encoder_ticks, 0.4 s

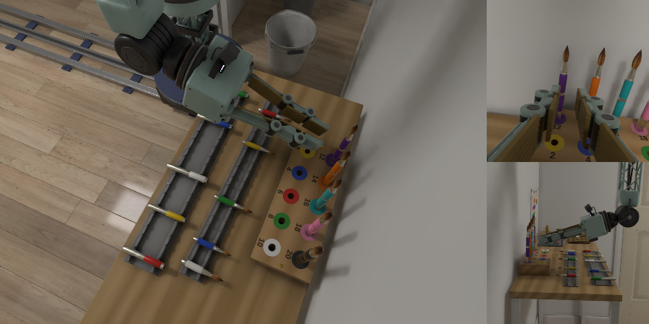R joints -28 56 122 119 71 1, 586 613 941, 2 95 -31, 100 -2 0, 24. Torso joints 164. Camera 882 596 1427, -36 -15 -92, -37 93 -1
1729,2688,3439,3399,2856,2063,24,164

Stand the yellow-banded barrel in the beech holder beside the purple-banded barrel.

1734,2581,3412,3276,2574,2231,24,164
